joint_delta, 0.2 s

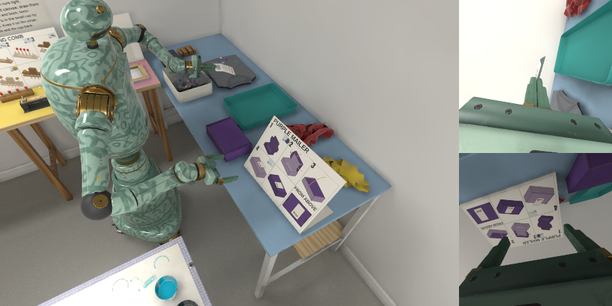R joints -10 71 -15 120 2 -21 74, 473 -344 195, 88 27 -38, -28 96 2, 110. L joints 46 68 -75 124 -15 -66 -149, 522 296 261, 99 -2 -13, -13 0 -99, 0. Torso joints 397. Base. Camera 345 -1003 1058, 13 64 -76, 98 -20 0

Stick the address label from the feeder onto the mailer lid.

R499500500499499501500500 L517377514506645362418500
